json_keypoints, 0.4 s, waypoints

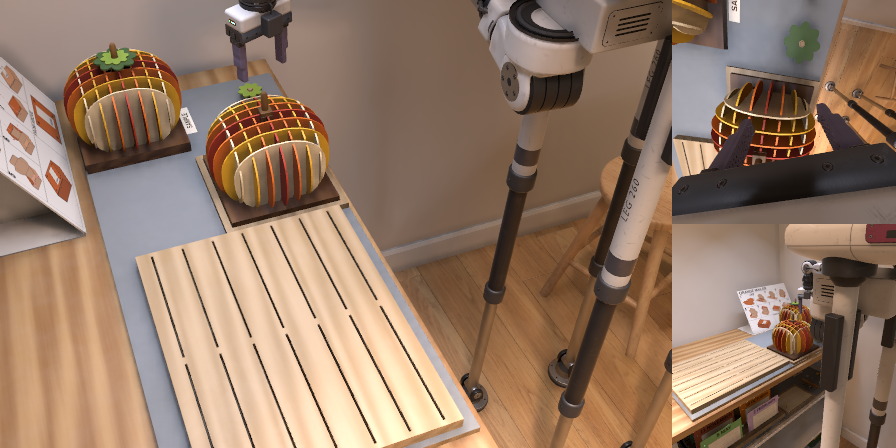R 602 -321 209, 0 0 -100, -92 -40 0, 79. Base. Camera 926 901 1016, -26 -68 -69, -94 35 1
{"arm": {"points": [602.2, -320.6, 329.3, 647.3, -301.0, 209.2, 556.8, -340.1, 209.3]}, "base": [0.0, 0.0, 0.000]}

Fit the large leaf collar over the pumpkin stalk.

{"arm": {"points": [585.2, -386.4, 257.9, 627.7, -351.2, 137.6, 541.7, -422.3, 138.2]}}
